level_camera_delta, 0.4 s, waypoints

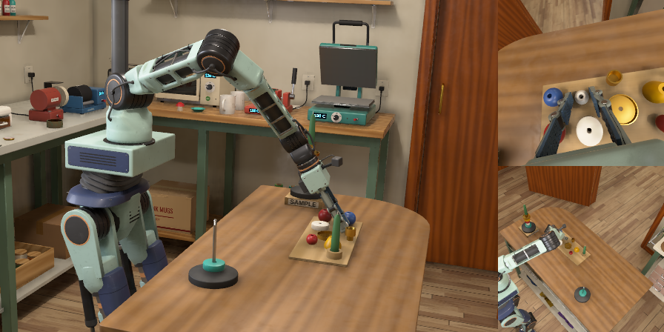R 294 590 1810, 55 83 -8, -15 1 -99, 40. Base. Camera 624, 1 24 97, 100 -4 0

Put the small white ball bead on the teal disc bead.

R500500500500500500460
